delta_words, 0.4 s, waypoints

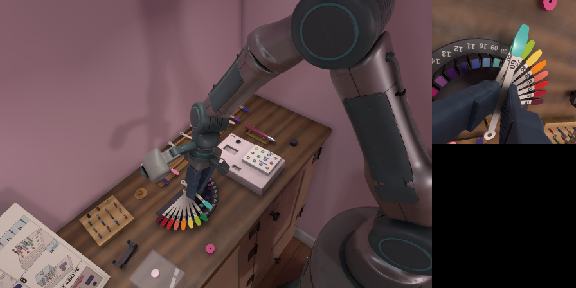R -108 691 464, -27 93 -24, -68 -36 -64, 7. Camera 768, -4 73 69, 100 6 0

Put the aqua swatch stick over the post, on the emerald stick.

R right 1 down 9 tipaway 0 close 2
